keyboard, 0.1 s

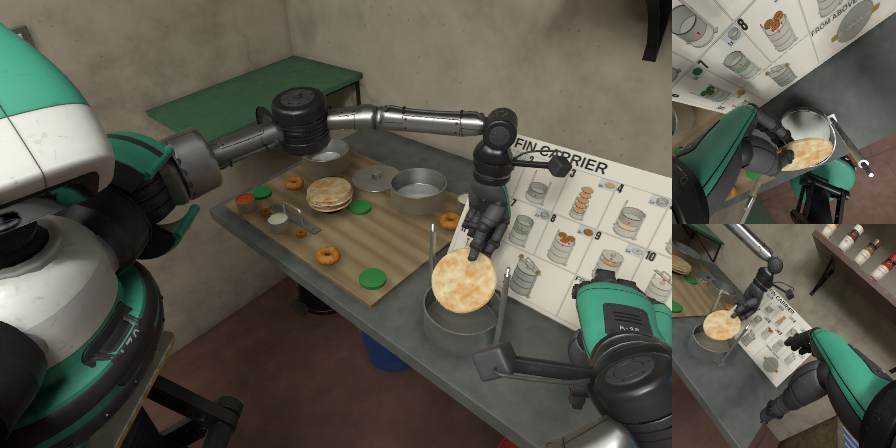R 222 428 320, 14 92 36, 34 -39 86, 96, tips 15 -12 123, 21 106 124, 4 106 125, -13 107 122, -28 104 102. L 189 556 613, -49 71 -51, -48 -71 -51, 2, tips 15 -37 124, 24 -54 125, 6 -55 125, -10 -42 56, -22 -41 51. Base. Camera 706, -6 60 80, 99 10 0

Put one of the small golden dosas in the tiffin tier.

L> f2 x2
